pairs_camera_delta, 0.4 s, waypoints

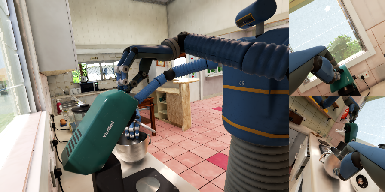R -56 276 1075, 6 95 -31, -9 -30 -95, 0, tips 28 62 196, 37 91 197, 7 86 199, -22 96 193. L -76 -39 616, -44 90 -2, 78 39 49, 0, tips 27 -59 198, 36 -86 199, 7 -84 198, -22 -85 192. Camera 560, -9 -98 -17

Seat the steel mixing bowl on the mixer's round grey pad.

R: position x=-1 y=-14 z=-2 rotation rx=-0.3 ry=+0.2 rz=+0.1 grip=-1 thumb thumb_x=+2 thumb_y=+24 thumb_z=-9 index index_x=-1 index_y=-12 index_z=-4 middle middle_x=+1 middle_y=-9 middle_z=-4 ring ring_x=+0 ring_y=-4 ring_z=-2 | L: position x=-1 y=-9 z=-1 rotation rx=+0.0 ry=-0.1 rz=+0.5 thumb thumb_x=+4 thumb_y=-31 thumb_z=-12 index index_x=+0 index_y=+15 index_z=-7 middle middle_x=+0 middle_y=+5 middle_z=-3 ring ring_x=+0 ring_y=+2 ring_z=-1
